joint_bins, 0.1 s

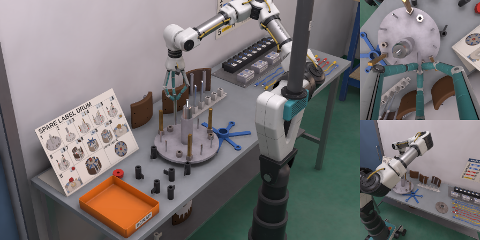R joints 122 25 -115 107 114 -73 54, 544 -41 259, 0 0 -100, 95 32 0, 6, tips 0 -10 198, 8 5 199, -8 5 199. Torso joints 400. Base. Camera -708 1463 1463, 52 -64 -56, -77 -63 1

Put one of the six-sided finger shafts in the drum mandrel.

130 122 129 136 129 133 144 32 128 128 128 128 128 128 128 128 128 128 128 128 128
